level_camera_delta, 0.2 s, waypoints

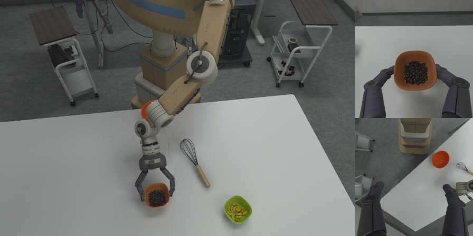R -276 486 762, 0 100 0, 79 0 -61, 126, tips 0 -74 146, 0 74 147. L -66 854 304, 14 64 -75, -98 0 -18, 76, tips 0 49 146, 0 -44 147. Camera 914, 0 80 60, 100 0 0

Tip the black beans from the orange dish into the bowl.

R500500500500500500500 L502478529500513500485t500488500i500519497
